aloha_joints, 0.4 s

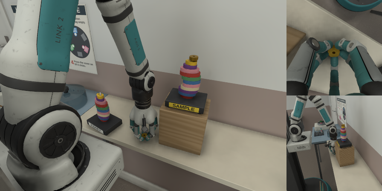R joints 9 18 140 0 22 -74, 390 -50 18, 0 0 -100, 42 91 0, 24, tips 0 -18 147, 15 -5 148, 11 15 148, -13 18 147, -19 -6 148. Torso joints 637. Camera -78 -296 523, 76 40 -51, 45 -89 -3
[0.151, 0.306, 2.449, -0.005, 0.385, -1.285, 0.15, 0.000, -0.018, 0.147, 0.015, -0.005, 0.148, 0.011, 0.015, 0.148, -0.013, 0.018, 0.147, -0.019, -0.006, 0.148, 0.637]

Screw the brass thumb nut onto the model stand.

[0.151, 0.307, 2.448, -0.005, 0.384, -1.285, 0.03, 0.000, -0.006, 0.142, 0.003, -0.001, 0.139, 0.002, 0.002, 0.139, -0.003, 0.005, 0.140, -0.003, -0.001, 0.139, 0.637]
